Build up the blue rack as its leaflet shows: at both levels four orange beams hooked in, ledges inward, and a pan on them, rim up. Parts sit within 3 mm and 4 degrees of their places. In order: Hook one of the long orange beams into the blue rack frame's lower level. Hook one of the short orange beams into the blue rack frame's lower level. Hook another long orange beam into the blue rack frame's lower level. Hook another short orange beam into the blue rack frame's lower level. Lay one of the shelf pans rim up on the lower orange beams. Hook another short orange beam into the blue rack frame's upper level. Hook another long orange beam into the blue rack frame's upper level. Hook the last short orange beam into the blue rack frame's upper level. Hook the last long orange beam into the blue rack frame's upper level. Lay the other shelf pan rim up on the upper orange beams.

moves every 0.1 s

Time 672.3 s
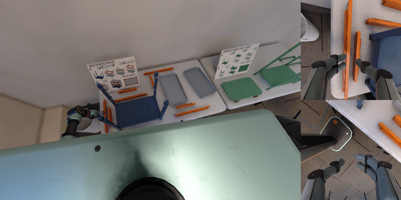C565 R559680265495600495562507578029t500476645i512522646m488522646e587603197 L395709310521595522594474524023t500521645i512481645m488481645e407621229

R491502476500516501500
R496501486500509500500
R499500495500504500500
hold
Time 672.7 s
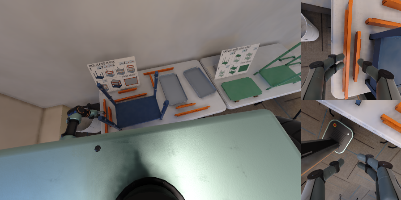C565 R557680260494600496571507570031t500475645i512523646m488523646e581599190 L395709310521595522594474524031t500525645i512477646m488477646e407621229

hold
hold
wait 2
L501499499
hold
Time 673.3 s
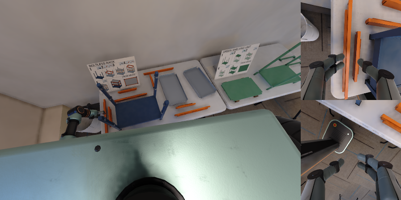C565 R557680260494600496571508570031t500475645i512523646m488523646e581599190 L395709310521595522594474524031t500525645i512477646m488477646e407621229

hold
L500501500
L501510500
L502520501
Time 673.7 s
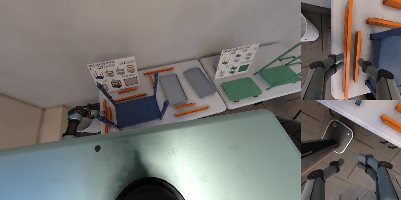C565 R557680260494600496571508570031t500475645i512523646m488523646e581599190 L395711310521595522594474524031t500525645i512477646m488477646e407621230

L502528501
L501531500
L500526499
L500518500
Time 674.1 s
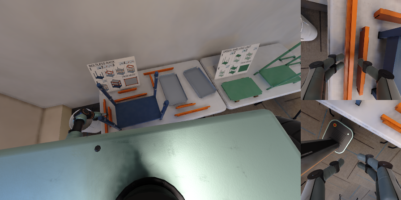C565 R557680260494600496571508570031t500475645i512523646m488523646e581599189 L395724310521595522594474524031t500525645i512476646m488476646e411622239

L500510499
hold
hold
hold
